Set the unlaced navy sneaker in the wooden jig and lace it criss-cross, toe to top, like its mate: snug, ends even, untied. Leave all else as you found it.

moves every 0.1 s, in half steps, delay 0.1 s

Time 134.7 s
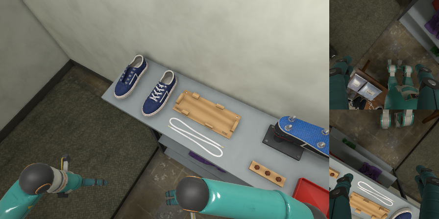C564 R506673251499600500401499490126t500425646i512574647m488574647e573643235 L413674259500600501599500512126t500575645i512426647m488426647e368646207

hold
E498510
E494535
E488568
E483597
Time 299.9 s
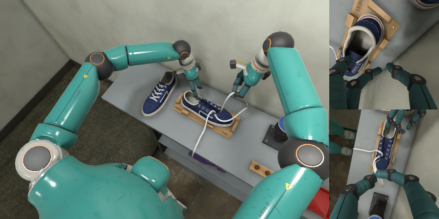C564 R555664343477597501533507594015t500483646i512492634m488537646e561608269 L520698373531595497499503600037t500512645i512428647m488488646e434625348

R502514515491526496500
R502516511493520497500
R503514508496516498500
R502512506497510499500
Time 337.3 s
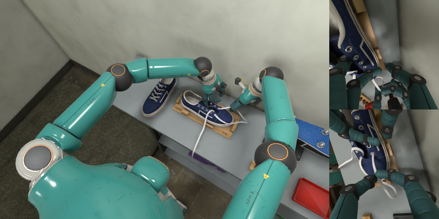C564 R560701341468595499571525565014t500483646i512492634m488537646e559632272 L543702358539592497571472564036t500512645i512430648m488488646e450631341

R495506503 L493502504
R493506504498498497500 L490502504
R493506504500498496500 L489502505
R490506504500498496500 L489502505
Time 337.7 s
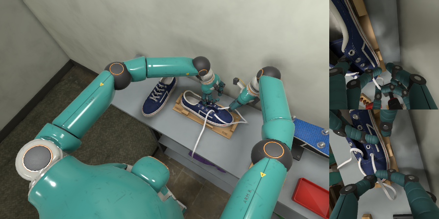C564 R559703342470595498571524566014t500483646i512492634m488537646e557632273 L541702359539592497572472564036t500512645i512429648m488488646e448630342

R492508503 L489502505
R492508505498498497500 L490502506
R493508504500498496500 L490502506
R492506505500498496500 L490502506
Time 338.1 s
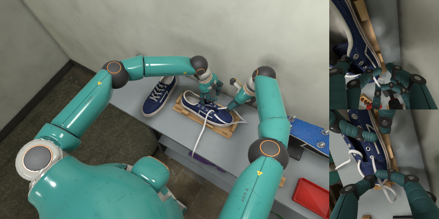C564 R557704343473596497571522567014t500483646i512492634m488537646e555633274 L539702360539592497572472564037t500512645i512429648m488488646e446630343

R493506504500500496500 L490502506
R490508504498498497500 L490502506
R494506502 L490502506
R496504500499500498500 L492502505
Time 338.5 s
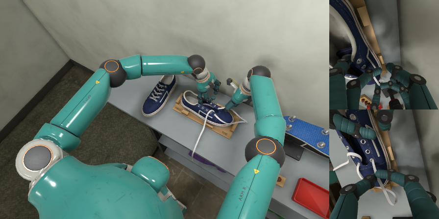C564 R555706344475597496571521567014t500483646i512492634m488537646e553633275 L537702361539592497572472564037t500512645i512429648m488488646e444630344

R498502501 L492500505
hold
L498500504
hold
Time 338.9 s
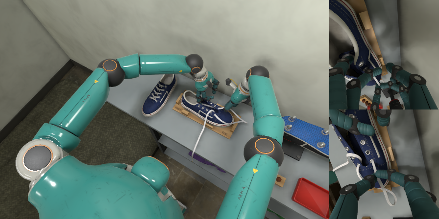C564 R555706344476597496571521567014t500483646i512492634m488537646e553633275 L535702362539592497572472564037t500512645i512429648m488488646e443630344

hold
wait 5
R502500499
R504498500
R506494498501500502500
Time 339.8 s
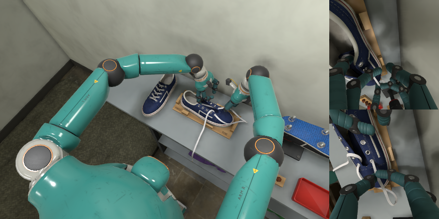C564 R556706344476597496571521567015t500483646i512492634m488537646e553633275 L535702362539592497572472564037t500512645i512429648m488488646e443630344

R508492497502500503500
R510490496502500503500
R510492496
R508494497501500502500
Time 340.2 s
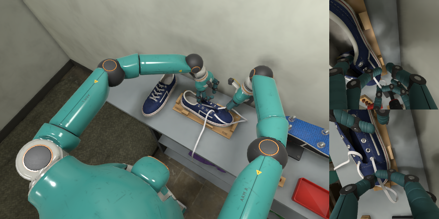C564 R557704343474596497571521567015t500483646i512492634m488537646e555632274 L536702362539592497572472564037t500512645i512429648m488488646e443630344

R506496498
hold
hold
hold
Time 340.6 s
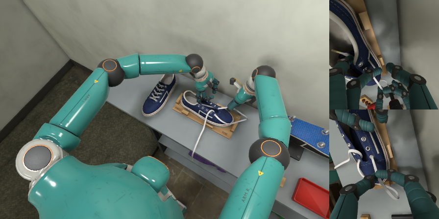C564 R558703343473596497571521567015t500483646i512492634m488537646e556632274 L535702362539592497572472564037t500512645i512429648m488488646e443630344

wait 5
L500498500
L500492500
L500484500
L500478500
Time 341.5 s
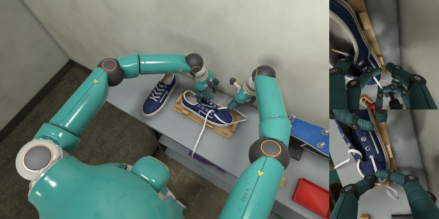C564 R558703343473596497571522567015t500483646i512492634m488537646e556632274 L535700362539592497572472564037t500512645i512429648m488488646e443629345

L500472500
L500468500
L489470498500504504500
R498502501 L472480494500510512500
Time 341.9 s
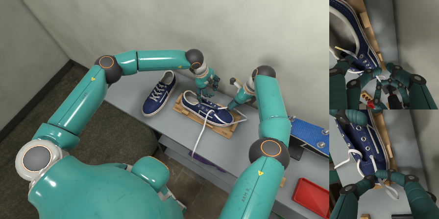C564 R558703343473596497571522567014t500483646i512492634m488537646e556632274 L535695362538592497572472564037t500512645i512429648m488488646e442626345

R496504500499500498500 L454494487499518517500
R494504502 L439504482498522523500
R492504503498500497500 L437512483499522524500
R495502503 L447514484500520522500
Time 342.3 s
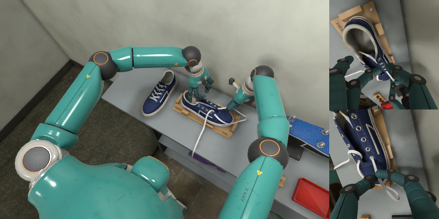C564 R557704343474597497571521567014t500483646i512492634m488537646e555632274 L524694359525597493583483553037t500512645i512429648m488488646e439622346

R497502502499500498500 L465516489500512514500
R498502501499500498500 L484512494500506507500
L494508499
hold
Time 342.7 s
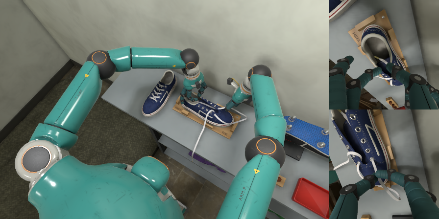C564 R556705343476597496571521567014t500483646i512492634m488537646e553633275 L518697357515598491588491546037t500512645i512429648m488488646e438622347

hold
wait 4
R499502498500502500500
R497504499500504500500
R494504499498508501500e503494501
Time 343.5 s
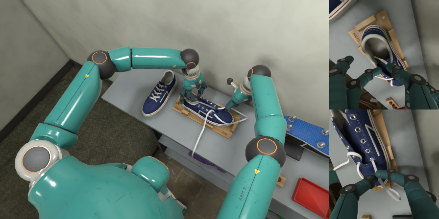C564 R556705343476597496572521566014t500483646i512492634m488537646e554633275 L518697357515598491588491547037t500512645i512429648m488488646e438622347

R492504498497510502500
R494504499497508499500 L500500500
R497504499498506501500
hold
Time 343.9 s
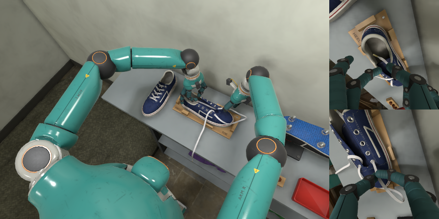C564 R555706343475597496576523561014t500483646i512492634m488537646e554632275 L518697357515598491588491547037t500512645i512429648m488488646e438622347

hold
hold
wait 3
L498500501497494502500
L496502500493488507500
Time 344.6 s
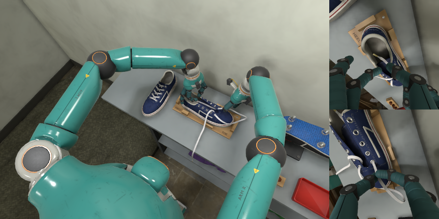C564 R555706343474597496576523561014t500483646i512492634m488537646e554632275 L517697357515598490587492548037t500512645i512429648m488488646e438622347

L494502502488482510500
L493502504485476514500
L493502504484474515500
L492502503484474515500
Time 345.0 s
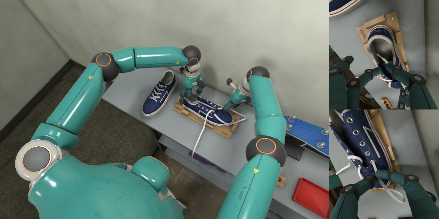C564 R555706343474597496576523561014t500483646i512492634m488537646e554632275 L516697357509598483580503560037t500512645i512429648m488488646e441624346

L492502503485472517500
L493504504485472517500
L493510504487478513500
L494516502489484509500
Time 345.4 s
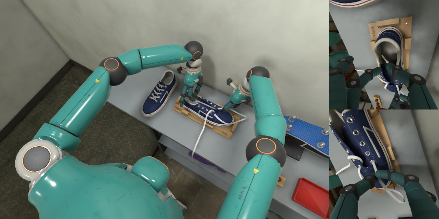C564 R555706343474597496576523561014t500483646i512492634m488537646e554632275 L514698358502596472565520573037t500512645i512429648m488488646e446626343

L496522500494490506500
L498528501
L500526500
L500520500
